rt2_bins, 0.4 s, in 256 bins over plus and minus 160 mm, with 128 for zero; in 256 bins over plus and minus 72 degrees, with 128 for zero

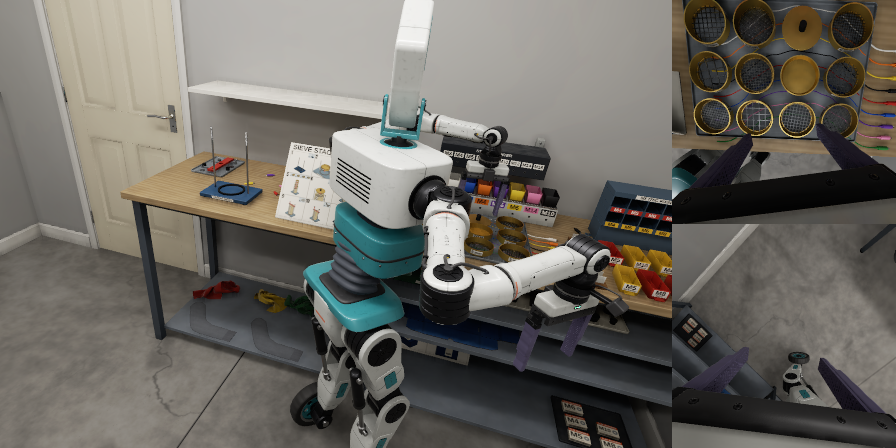R 129 -521 113, 0 0 -100, -99 13 0, 128. L 475 21 160, 0 0 -100, 81 -59 -1, 117. Base. Camera -629 -856 750, 46 76 -46, 87 -49 7

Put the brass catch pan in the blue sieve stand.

0 128 128 128 128 128 128 0 162 143 100 128 128 156 22 128 128 128
